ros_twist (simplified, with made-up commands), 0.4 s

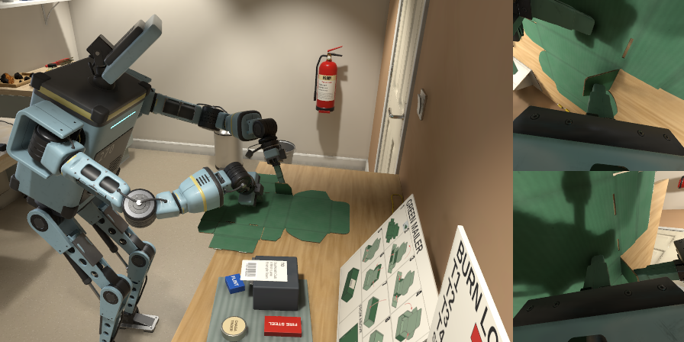R 639 23 856, 21 64 -74, 0 76 66, 0. L 710 93 897, 39 -42 -82, 0 89 -45, 0. Base. Camera 892 -1217 1605, -19 87 -45, 98 21 0

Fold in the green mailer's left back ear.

right_twist: {linear: {x: 0.000, y: 0.000, z: 0.000}, angular: {x: 0.00, y: 0.00, z: 0.00}}
right_gripper: {position: 0.000}
left_twist: {linear: {x: -0.002, y: -0.072, z: -0.053}, angular: {x: 0.38, y: -0.07, z: 0.03}}
left_gripper: {position: 0.000}
cmd_vel: {linear: {x: 0.000, y: 0.000}, angular: {z: 0.000}}
